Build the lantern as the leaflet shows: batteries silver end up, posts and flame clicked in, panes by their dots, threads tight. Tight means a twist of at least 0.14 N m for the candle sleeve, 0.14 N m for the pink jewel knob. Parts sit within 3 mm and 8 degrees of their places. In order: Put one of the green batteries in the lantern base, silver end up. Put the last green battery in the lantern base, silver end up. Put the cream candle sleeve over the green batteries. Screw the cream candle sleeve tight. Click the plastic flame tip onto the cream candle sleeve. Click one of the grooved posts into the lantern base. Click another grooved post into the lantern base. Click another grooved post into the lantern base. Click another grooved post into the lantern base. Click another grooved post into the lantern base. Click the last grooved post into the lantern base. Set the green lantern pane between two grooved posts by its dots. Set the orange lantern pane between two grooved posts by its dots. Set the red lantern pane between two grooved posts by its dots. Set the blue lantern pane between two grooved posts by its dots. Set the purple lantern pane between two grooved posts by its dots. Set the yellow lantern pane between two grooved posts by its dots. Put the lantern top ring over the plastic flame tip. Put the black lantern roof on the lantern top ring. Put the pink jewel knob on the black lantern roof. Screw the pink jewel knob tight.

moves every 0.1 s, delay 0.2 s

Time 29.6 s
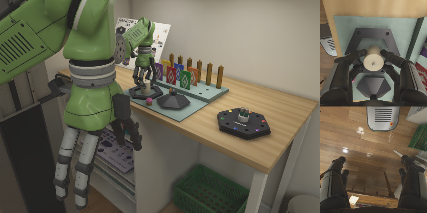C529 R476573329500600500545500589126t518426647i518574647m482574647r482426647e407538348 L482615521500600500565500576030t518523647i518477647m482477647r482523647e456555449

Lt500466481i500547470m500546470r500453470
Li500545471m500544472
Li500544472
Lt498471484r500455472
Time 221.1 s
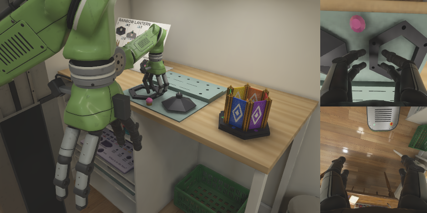C529 R476573329500600500545500589126t518426647i518574647m482574647r482426647e407538348 L494622510500600500425500566036t518526646i518474646m482474647r482526646e456564444

L499503499t500498499i500503499m500504499r500497499
Lt500488496i500518494m500518494r500482494
L499500500t500497500i500503500m500503500r500498500
Lt500500501i500501500m500502500
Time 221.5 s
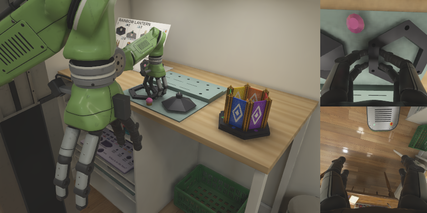C529 R476573329500600500545500589126t518426647i518574647m482574647r482426647e407538348 L494624510500600500425500566024t518520646i518480646m482480646r482520646e456564443

Lt500487495i500520492m500521491r500480492
Lt500473486i500538478m500539477r500462478
Lt500468480i500544469m500545468r500455469
Lt500469481i500543470m500544469r500456470
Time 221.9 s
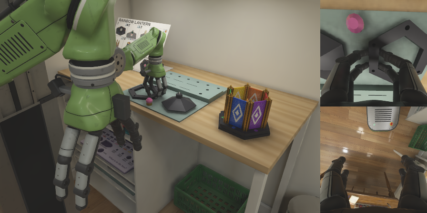C529 R476573329500600500545500589126t518426647i518574647m482574647r482426647e407538348 L494624510500600500425500566019t518518646i518483645m482483646r482518645e456564443

Li500543471m500543470r500457471
Lt500470482
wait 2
L500486499500499500500
L501472498500498500500
L508459494500497500500
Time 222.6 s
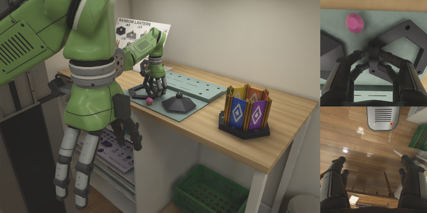C529 R476573329500600500545500589126t518426647i518574647m482574647r482426647e407538348 L494623510500600500424500565017t518517645i518484645m482484645r482517645e456564443

L518452488500495501500
L529455480500494501500
L538462475500493500500
L544471471499493500500
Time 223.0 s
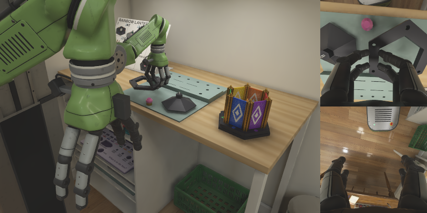C529 R476573329500600500545500589126t518426647i518574647m482574647r482426647e407538348 L502603506500600501420500560017t518517645i518484645m482484645r482517645e458560445

L548477469499494500500
L549481468500494500500
L549484467500494500500
L549486466499494499500
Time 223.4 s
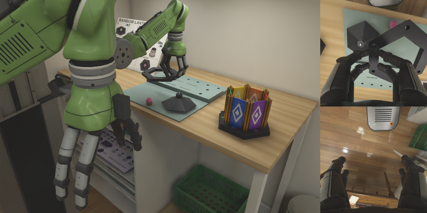C529 R476573329500600500545500589126t518426647i518574647m482574647r482426647e407538348 L522593494500600501414499552017t518517645i518484645m482484645r482517645e466556447

L549486466499495499500
L549486466499495499500
L549486466500494499500
L548486466500494499500
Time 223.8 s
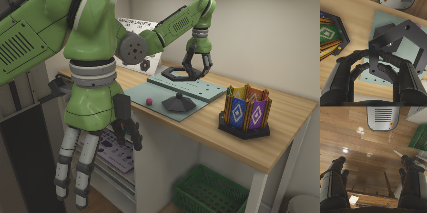C529 R476573329500600500545500589126t518426647i518574647m482574647r482426647e407538348 L541589482499600500411499545017t518517645i518484645m482484645r482517645e479553449

L548486465500495499500
L548486466500495499500
L548486466500494499500
L549489465499493499500
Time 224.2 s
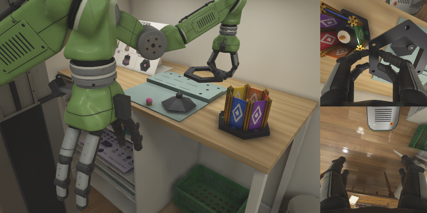C529 R476573329500600500545500589126t518426647i518574647m482574647r482426647e407538348 L563583468499600501407499538017t518517645i518484645m482484645r482517645e496548448

L548493466499493499500
L542499470500494498500
L534505475500495498500
L522512483500496498500
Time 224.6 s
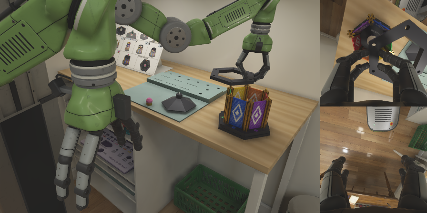C529 R477573329500600500545500589126t518426647i518574647m482574647r482426647e407538348 L585581454499600500404499528017t518517645i518484645m482484645r482517645e514540444

L512515490500497498500
L503510496
L500502499
hold
